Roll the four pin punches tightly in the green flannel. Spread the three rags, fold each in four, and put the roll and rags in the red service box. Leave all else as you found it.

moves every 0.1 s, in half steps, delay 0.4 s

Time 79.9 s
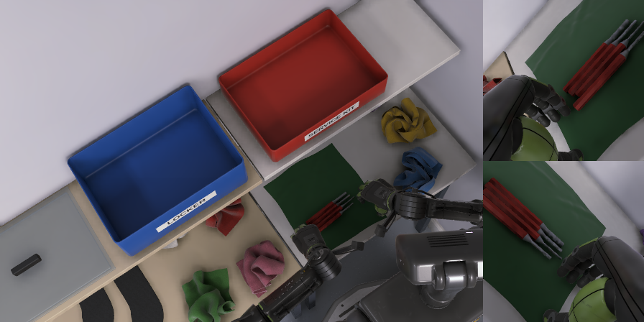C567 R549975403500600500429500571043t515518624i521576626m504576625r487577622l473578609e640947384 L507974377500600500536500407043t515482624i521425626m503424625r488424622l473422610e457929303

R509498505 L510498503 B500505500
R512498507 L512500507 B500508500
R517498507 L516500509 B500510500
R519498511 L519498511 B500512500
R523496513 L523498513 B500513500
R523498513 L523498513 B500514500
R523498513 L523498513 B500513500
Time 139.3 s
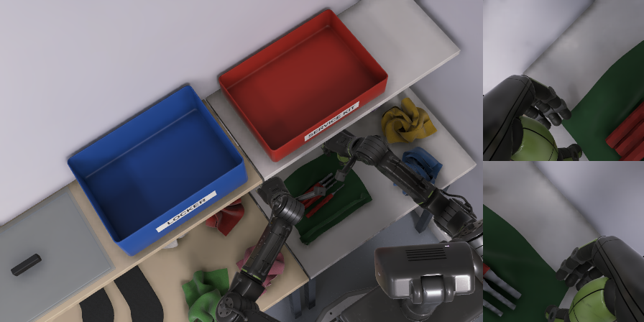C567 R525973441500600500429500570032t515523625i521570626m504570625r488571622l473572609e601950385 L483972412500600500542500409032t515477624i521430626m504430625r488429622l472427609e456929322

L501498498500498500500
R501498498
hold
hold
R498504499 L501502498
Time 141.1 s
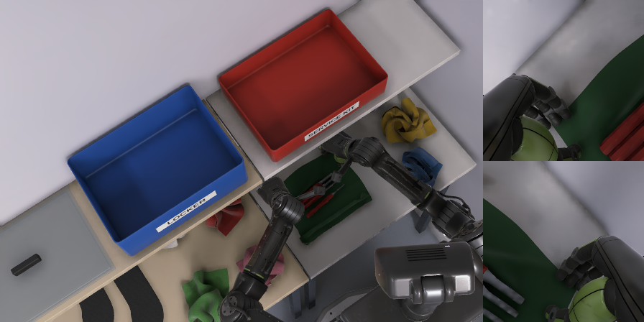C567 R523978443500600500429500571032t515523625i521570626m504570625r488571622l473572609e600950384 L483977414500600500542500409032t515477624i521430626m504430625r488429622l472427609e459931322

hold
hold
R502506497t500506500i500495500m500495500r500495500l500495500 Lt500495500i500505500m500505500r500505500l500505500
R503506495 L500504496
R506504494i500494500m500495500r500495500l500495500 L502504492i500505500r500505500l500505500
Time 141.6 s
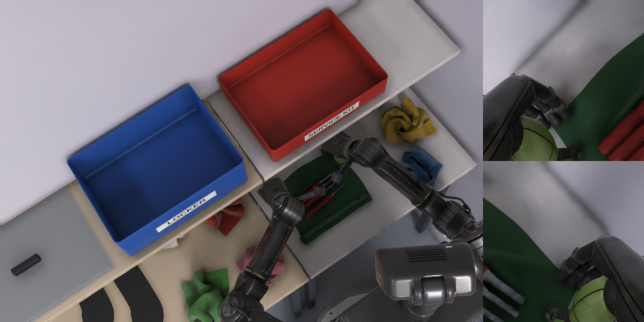C567 R523979443500600501429500571032t515523625i521570625m504570625r488571622l473572609e600950384 L483977414500600501542501409032t515477624i521430625m504430625r488429622l472427609e459932322

R507506492t500506500i500494500m500495500r500495500l500495500 Lt500495500i500505500m500505500r500505500l500505500
R506506494i500494500m500495500r500495500l500495500 L502504492t500496500i500505500m500505500r500505500l500505500
R506504494t500505500i500494500m500495500r500495500l500495500 L503506490t500496500i500505500m500505500r500505500l500505500
R506504494t500505500i500494500m500495500r500495500l500495500 L502506492t500496500i500505500m500505500r500505500l500505500
R506504494t500505500i500494500m500495500r500495500l500495500 L502504492t500496500i500505500m500505500r500505500l500505500
R507504495t500506500i500494500m500495500r500495500l500495500 L501506489t500496500i500505500m500505500r500505500l500505500
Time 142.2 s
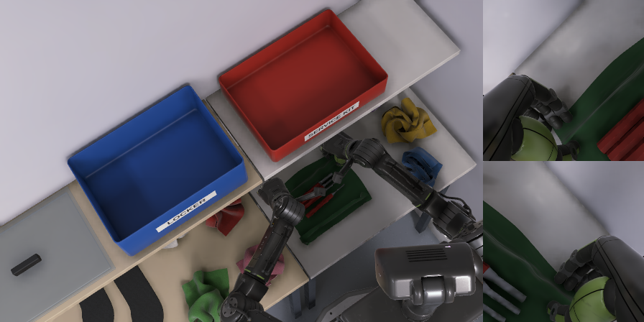C567 R524979442500600501429500571022t515528625i521565626m504565625r488565622l473567609e601951384 L484977414500600501542501409023t515472624i521435625m504435625r488434622l472432609e459932322

R507506495t500506500i500493500m500495500r500495500l500495500 L501506489t500495500i500506500m500505500r500505500l500505500
Rt500506500i500493499m500495500r500495500l500495500 Lt500495500i500506500m500505500r500505500l500505500
R506506497t500506500i500492498m500495500r500495500l500495500 Lt500495500i500506500m500505500r500505500l501505500
R505504498t500508499m500494499r500495500l500495500 Lt500495500i500507499m500505500r500505500l501505500
Rt500503499i499496499m500493499r500495500l500495500 Lt500494500i500507498m500505500r500505500l500505500
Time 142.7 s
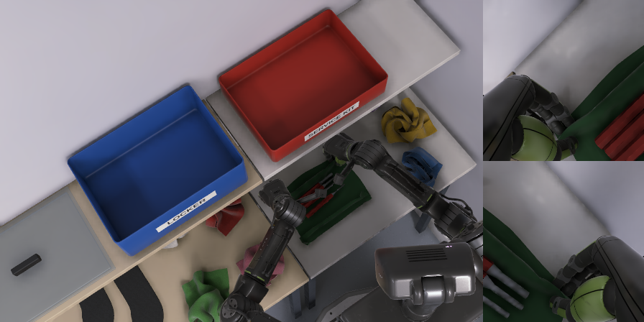C567 R524979441500600501429499571005t515536625i521556626m504556625r488557622l472558609e602951383 L484977412500600501542501409008t515466624i521443626m504443625r488443622l472441609e459932321

Rt501513495i499491497m501496498 Lm500505499r500504500l500504500
R504506497t502523491i498485494m501494496 L500506496t501487496i499508497m501504498
Rt503531486i498482492m501492495 Lt502477491i498514495m501507497
Lt503469486i497518492m501509495
hold
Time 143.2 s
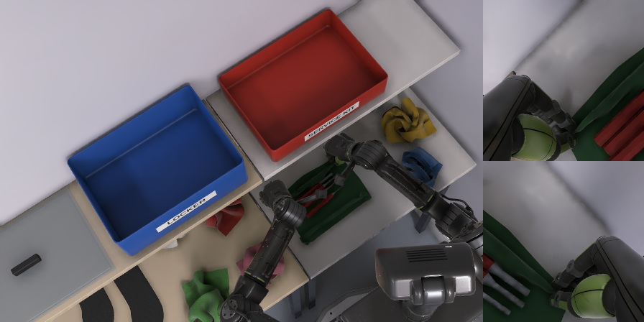C567 R525978441500600500429500571000t515539626i522553626m504552626r487550622l472552609e602951383 L484977412500600501542501409000t515462625i521448626m503449626r487450622l473448609e459932321

hold
L500506496
hold
hold
R503502502 L499504497500502500500
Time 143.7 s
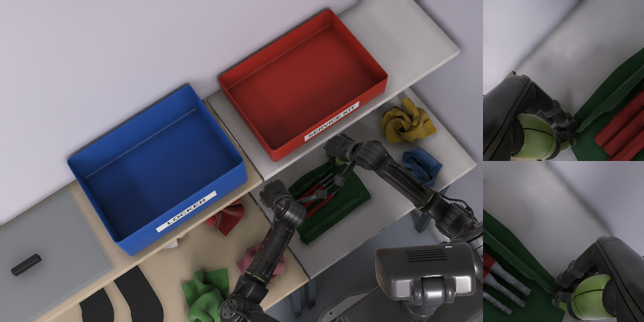C567 R525979441500600500429500571000t514540625i520553626m504552626r487547622l472549609e602951383 L484977412500600501542501409000t515461625i523449626m503452625r488453622l472451609e459932321

L499502497
R503498504 L498498499498504499500
R502496505 L497496501
R501494507 L495494504499502502500
R501492507 L494492506499502502500
R498492508 L492494509500502500500
R495494513500502500500 L490494513500502500500
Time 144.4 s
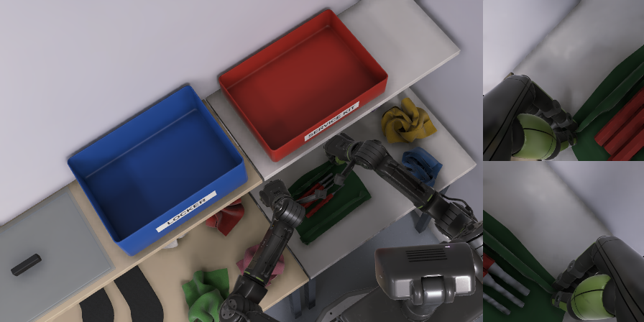C567 R525978441500600500429500571000t514540625i520553626m504551626r487547622l472549609e602951383 L484977412500600500540500409000t515461625i523449626m503452625r488453622l472451609e458932321

R491496516 L487496515500502500500
R490496517 L485498519
R489496519 L485498519
R489496519 L485498519
R489496519 L485498519
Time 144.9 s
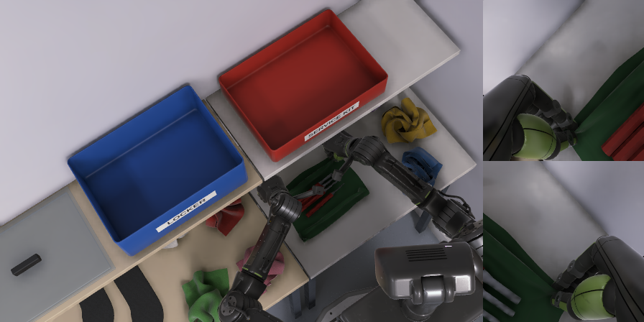C567 R524978444500600500430500571000t514540625i520553626m504552626r487547622l472549609e600950385 L483976415500600499538499408000t515461625i523449626m503452625r488453622l472451609e458931323

R489496519 L485498519
R489496519 L483498518
R488496521 L483496518500502500500
R488496521500502500500 L485496519
R489496519 L483498518
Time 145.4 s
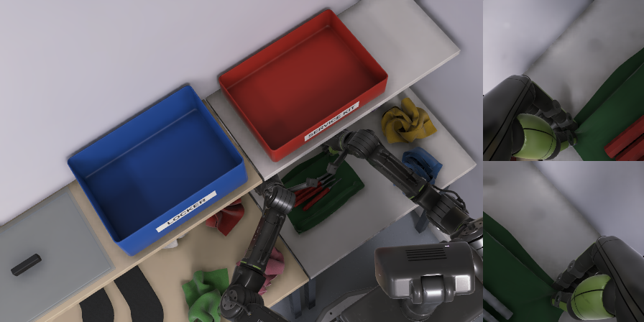C567 R520978449500600500430501571000t514540625i520553626m504552626r487547622l472549609e596948388 L479976421500600499538499408000t515461625i523449626m503453625r488453622l472451609e459929326

R489498519 L483498518
R489496519 L483498518
R491496520 L485496519
R491496520 L486496517
R492498514 L486498513
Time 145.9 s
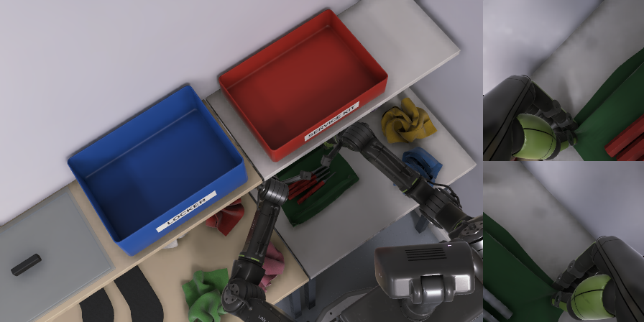C567 R517977454500600499431501572000t514540625i520553626m504552626r487547622l472549609e592946391 L475976426501600499537499407000t515461625i523449626m503453625r488453622l472451609e460927330

R495496509 L491498509
hold
R502496501502502501500
hold
hold
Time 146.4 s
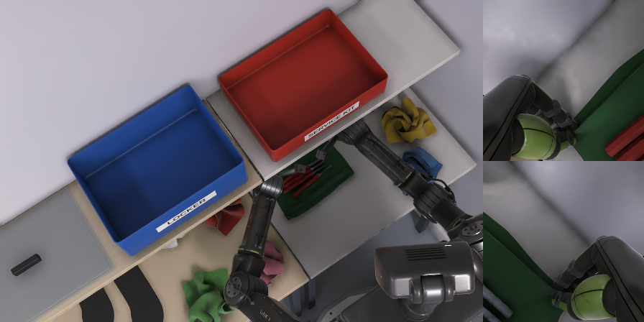C567 R514978459500600499431501572000t514540625i520553626m504552626r487547622l472549609e588943394 L472976432501600499537499407000t515461625i523449626m503453625r488453622l472451609e462925334

R501494498 L496496495
R502492497 L498492495
R506488494 L500488491
R507484492 L501484489e489492496
R508482491 L501482489
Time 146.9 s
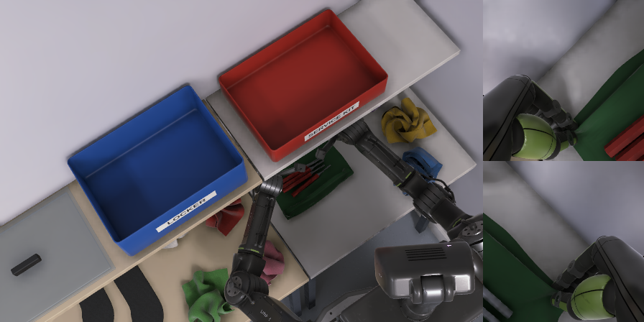C567 R514977459500600500431500573000t514540625i520553626m504552626r487547622l472549609e587943394 L472976432500600499537499407000t515461625i523449626m503453625r488453622l472451609e463925334

R507482492501498498500 L503482490
R507484492 L503484490502500501500
R507484492 L501484489
R508484491 L501484489
R508482491 L504484489
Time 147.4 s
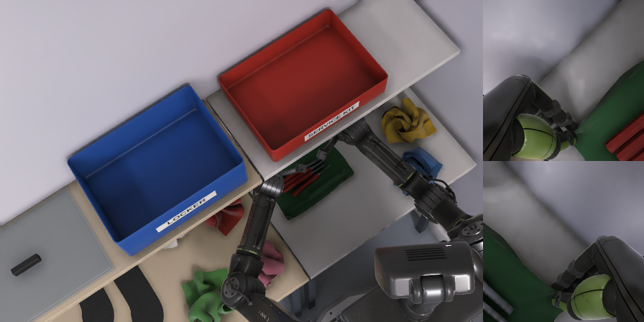C567 R514974458500600500431500572000t514540625i520553626m504552626r487547622l472549609e588943394 L472973431500600500537499407000t515461625i523449626m503453625r488453622l472451609e461924333

R508484491 L504484489
R508484491 L504486489499500502500
R509486489 L505486487
R509486489 L503486486
R510488487 L504488484
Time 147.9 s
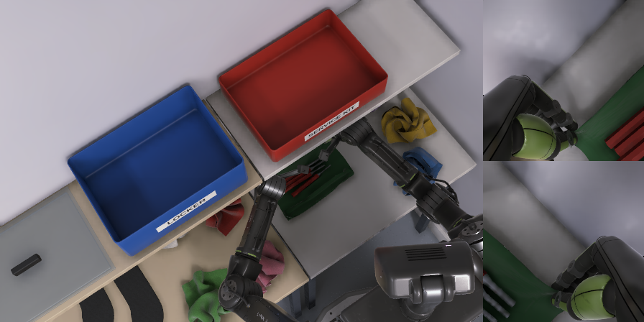C567 R516970456500600500430500572000t514540625i520553626m504551626r487547622l472549609e590944394 L474969429500600500537500407000t515461625i523449626m503453625r488453622l472451609e459924332

R510488487 L506488485
R509486489 L505488487
R509486491 L505486487
R508484491 L504486489
R507484492 L503484490
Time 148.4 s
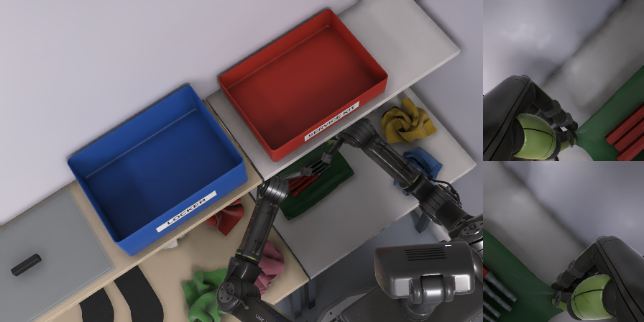C567 R518968453500600500430500572000t514540625i520553626m504551626r487547622l472549609e591944393 L476966426500600500537500407000t515461625i523449626m503453625r488453622l472451609e458924330

R506482494 L502482492
R506482494 L501482494
R505482496 L501484494
R504486497 L500488496
L499492497
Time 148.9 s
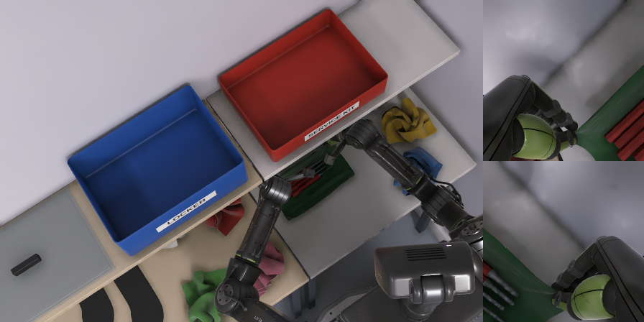C567 R519965450500600500430500572000t514540625i520553626m504551626r487547622l472549609e593945393 L477963423499600500537500407000t515461625i523449626m503453625r488453622l472451609e457923329

hold
L499496497
hold
hold
R504494497 L500496496
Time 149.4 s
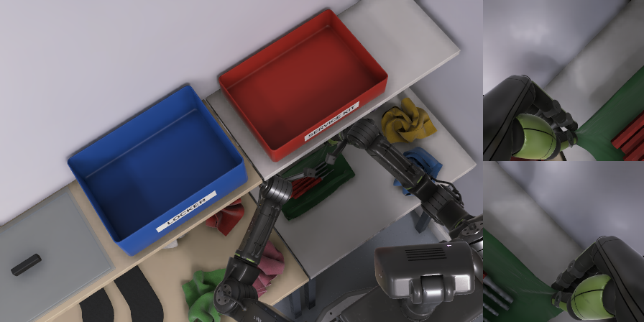C567 R519962450500600500430500572000t514540625i520553626m504551626r487547622l472549609e593944393 L477961423500600500537500407000t515461625i523449626m503453625r488453622l472451609e456923329

R505494496 L502496492
R508494493 L504494489
R510492490 L505492487
R510492487502500501500 L506492485
R510492487 L508494486
R510492490 L507494488
R510492490 L505492487
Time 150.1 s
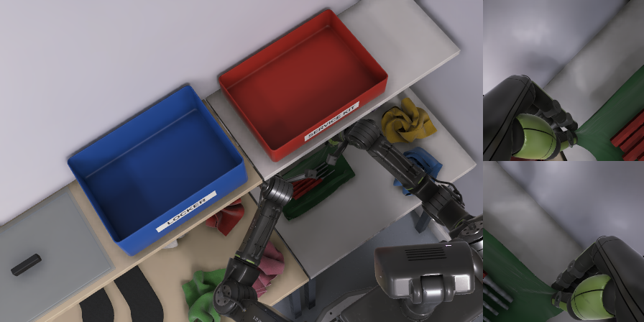C567 R520962449500600500430500572000t514540625i520553626m504551626r487547622l472549609e593945393 L478960422500600500537500407000t515461625i523449626m503453625r488453622l472451609e456923329

R509492489 L506492485
R509492489500502500500 L506494485
R508494491 L506494490501500498500
R507494492 L502494492
L501496494
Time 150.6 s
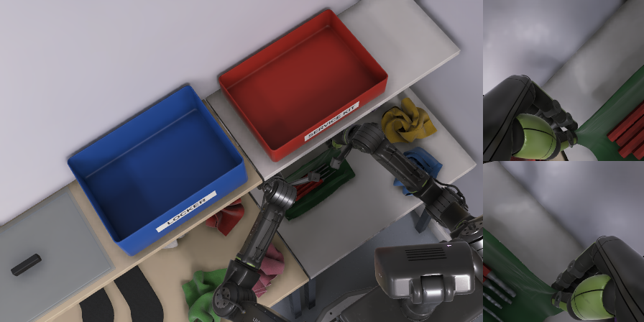C567 R522960446500600501430499572000t514540625i520553626m504551626r487547622l472549609e596946392 L480959419500600500537500407000t515461625i523449626m503453625r488453622l472451609e455923328

hold
hold
hold
R504494497 L502496497
R505492496 L503492495
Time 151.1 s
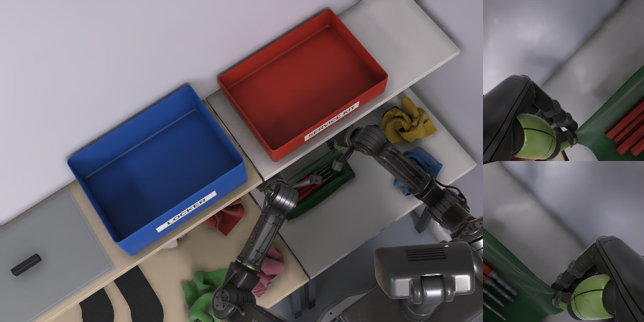C567 R523959444500600500431499572000t514540625i520553626m504551626r487547622l472549609e597946391 L481958417500600501537500407000t515461625i523449626m503453625r488453622l472451609e455924326

R506488494 L505488491
R507484492500498500500 L503486490499500502500
R508484491 L505484491
R507484492 L506486490e495490502
R506486494 L505488491
R503490495 L501490494
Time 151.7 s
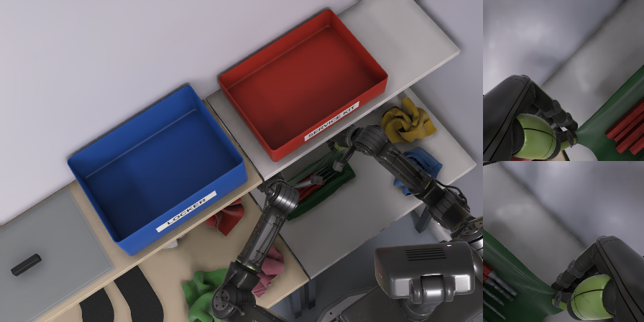C567 R524958443500600500431499572000t514540625i520553626m504551626r487547622l472549609e597946391 L482957416500600500537500407000t515461625i523449626m503453625r488453622l472451609e454924326

R502494497
hold
hold
hold
R498498503502500501500 L496500503502500501500
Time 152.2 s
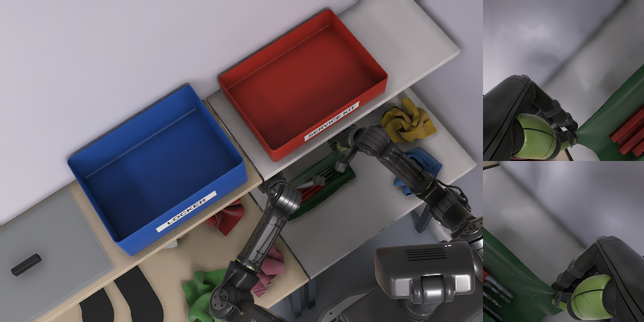C567 R525955442500600500430500572000t514540625i520553626m504551626r487547622l472549609e597946391 L483954414500600500537500407000t515461625i523449626m503453625r488453622l472451609e454922327

R494502510503500502500 L493502508503500502500
R490506517506500506500 L488506516508500502500
R487508523508500507500 L486510522510500503500
R485508523509500508500 L483510522511500504500
R484508525509502509500 L483508522511500504500
R485510523509502509500 L483510522511500504500
R486512524509500508500 L483512522511500504500
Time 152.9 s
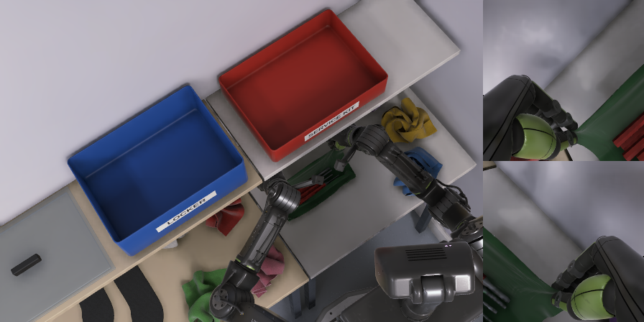C567 R523956444498600503430496572000t514540625i520553626m504551626r487547622l472549609e597946391 L482955417499600503537503407000t515461625i523449626m503453625r488453622l472451609e454922327

R487514523509500508500 L484514521511500504500
R488516521509500508500 L484516521512500507500
R488518521509500509500 L487518520512500507500
R489520519509500509500 L488520518511500504500
R490522517509500508500 L487522515511500504500
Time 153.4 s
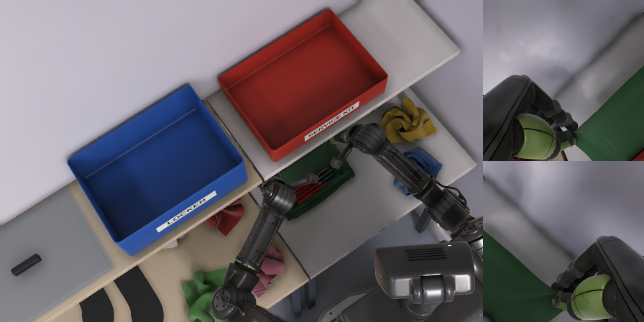C567 R519959451491599509431487572000t514540625i520553626m504552626r487547622l472549609e597947390 L477958423496599512537512408000t515461625i523449626m503453625r488453622l472451609e455924326

R488524516509500508500 L487524515513500505500
R490524517508500507500 L488524514511500504500
R491524516506500506500 L490524513
R494524510502500501500 L492524509500500500500
R496524507496502495500 L494524506496500500500e504494514
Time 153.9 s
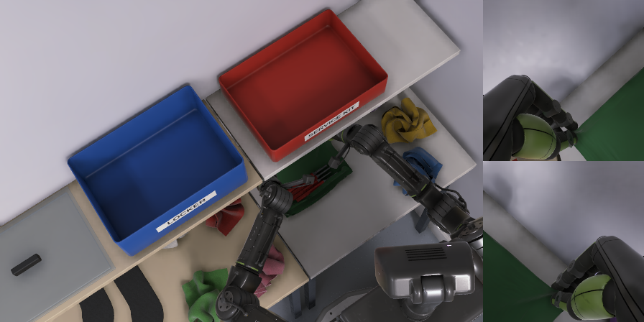C567 R515965457483597518433475570000t514540625i520553626m504552626r487547622l472549609e597948388 L473964430491597523536525410000t515461625i523449626m503453625r488453622l472451609e457927325

R498520503491502492500 L498522503489500496500
R497520501488500489500 L497520501483500493500
R498516499485500485500 L498516499482500492500
R498512499485500485500 L500512500481500494500
R500508500485500485500 L502508501479500493500
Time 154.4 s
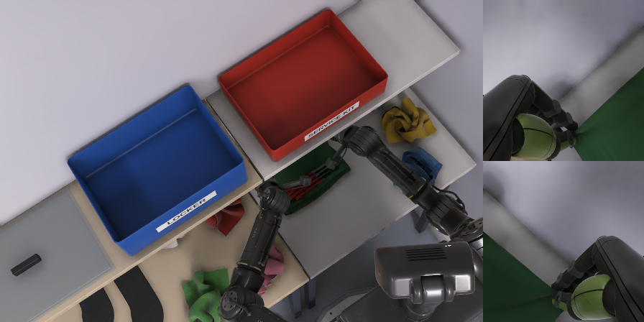C567 R513971461480596521433471569000t514540625i520553626m504552626r487547622l472549609e595948388 L471970434490596526536528411000t515461625i523449626m503453625r488453622l472451609e459929326

R500506500485500487500 L502504501480500491500
R498502499486500488500 L500500500485500494500
R499500497491500491500 L500498500489500496500
R499498497496500495500
hold
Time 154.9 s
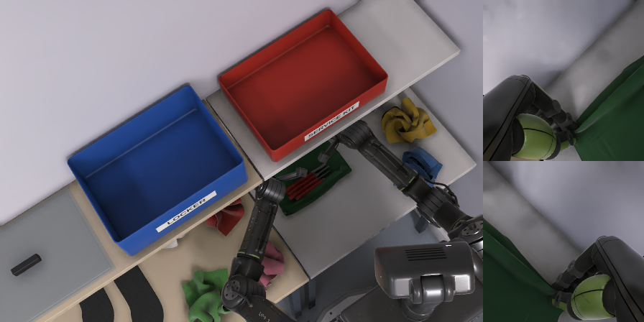C567 R512977461494600507431490572000t514540625i520553626m504552626r487547622l472549609e589944393 L471976434496600508538509408000t515461625i523449626m503453625r488453622l472451609e461925333

L500498496
hold
hold
L501500498
R501500498
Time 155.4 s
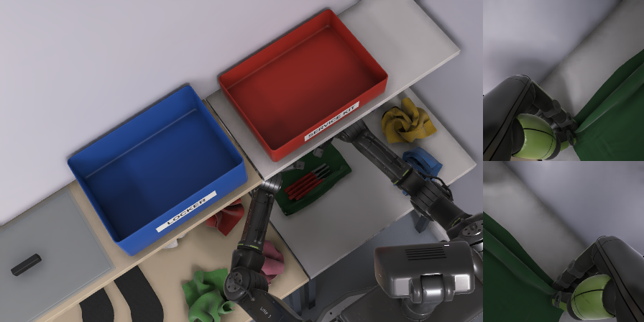C567 R512977461500600500431500572000t514540625i520553626m504552626r487547622l472549609e586942395 L471976434500600500538500407000t515461625i523449626m503453625r488453622l472451609e463923336

R501502498 L501500498
L499500497
R501500498 L499500497
L499500497
hold
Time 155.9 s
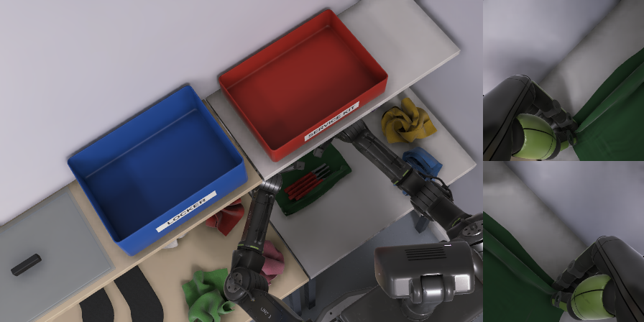C567 R512978461500600500431500572000t514540625i520553626m504552626r487547622l472549609e586942395 L471976434500600500538500407000t515461625i523449626m503453625r488453622l472451609e463923336

R501498498
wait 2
Rt504526489i500484494m501494496r500502500l500502500 L500500500t502474489i497515494m502504498r500498500l499498500
R497498501t503509495i501497498m500504498r500508500l498509501 L499500502t501490495i498500499m501493500r499489501l498492501
R496498503t501490499i501512500m500516500r499518501l499519501 L499498502t500509499i499487500m500482501r500484500l499482501
R495496504t500483499i499518500m500513499r500520500l500521500 L498498503t500516499i500481500m500479500r500482500l500480500
